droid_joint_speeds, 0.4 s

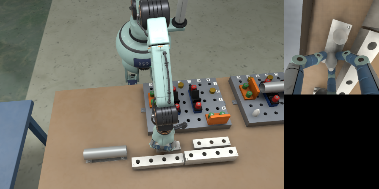R joints -1 48 77 -1 47 17, 589 11 34, 1 -1 -100, 97 -26 1, 21, tips 0 -20 146, 16 9 146, -16 9 146. Torso joints 282. Base. Camera 982 -89 961, -59 4 -81, 10 99 -3

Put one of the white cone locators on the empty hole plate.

[0.00, -0.01, 0.00, 0.00, 0.01, 0.00, 0.98, 0.000, 0.039, -0.021, -0.044, -0.025, -0.031, 0.042, -0.026, -0.030, 0.000, 0.000, 0.000, 0.000]
